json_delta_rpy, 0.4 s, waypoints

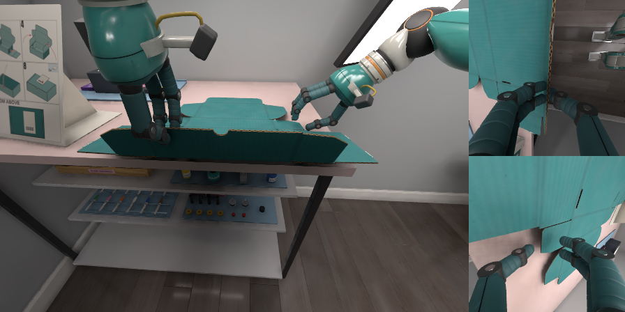R 605 -174 842, 18 62 -77, -2 78 62, 39, tips 0 -29 145, 12 28 146, -12 27 146. L 421 101 913, 19 1 -98, -98 5 -19, 0, tips 0 7 145, 12 -7 146, -12 -7 146. Base. Head 0 38. Camera 194 0 1047, 79 0 -62, 0 -100 0

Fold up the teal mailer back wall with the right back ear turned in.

{"right": {"position": {"x": 0.3, "y": 35.4, "z": -7.5}, "rotation": {"roll": -0.1, "pitch": 0.0, "yaw": 0.0}, "grip": 0.32, "thumb": {"thumb_x": 0.0, "thumb_y": -0.3, "thumb_z": 0.1}, "index": {"index_x": 0.0, "index_y": 0.5, "index_z": 0.1}, "middle": {"middle_x": 0.0, "middle_y": 0.4, "middle_z": 0.1}}, "left": {"position": {"x": -0.2, "y": 0.2, "z": -7.8}, "rotation": {"roll": 0.0, "pitch": -1.0, "yaw": 0.0}, "thumb": {"thumb_x": 0.0, "thumb_y": -20.1, "thumb_z": -11.7}, "index": {"index_x": 0.0, "index_y": 16.0, "index_z": -8.0}, "middle": {"middle_x": 0.0, "middle_y": 14.2, "middle_z": -7.1}}}
